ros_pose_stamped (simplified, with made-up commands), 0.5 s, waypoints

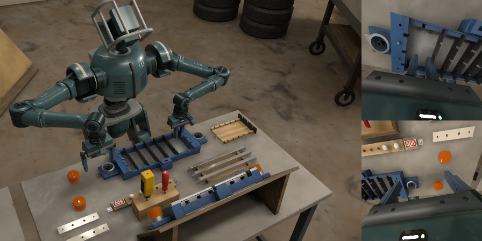R 401 -316 202, 0 1 -100, 0 -100 -1, 110. L 333 143 89, 0 0 -100, -10 -99 0, 20. Base. Camera 1432 -777 1296, -60 51 -61, 60 80 7
right_pose: {position: {x: 0.4012, y: -0.3164, z: 0.2020}, orientation: {x: -1.000, y: 0.001, z: -0.002, w: 0.005}}
right_gripper: {position: 0.1100}
left_pose: {position: {x: 0.3335, y: 0.1432, z: 0.0892}, orientation: {x: -0.999, y: 0.051, z: -0.001, w: 0.001}}
left_gripper: {position: 0.0202}
base: {forward: 0.0000, left: 0.0000, turn_left: 0.000}

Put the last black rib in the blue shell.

right_pose: {position: {x: 0.4011, y: -0.3158, z: 0.2021}, orientation: {x: -1.000, y: 0.001, z: -0.002, w: 0.005}}
left_pose: {position: {x: 0.3631, y: 0.3379, z: 0.0951}, orientation: {x: -0.999, y: 0.051, z: 0.000, w: 0.002}}
base: {forward: -0.0002, left: 0.0000, turn_left: 0.000}
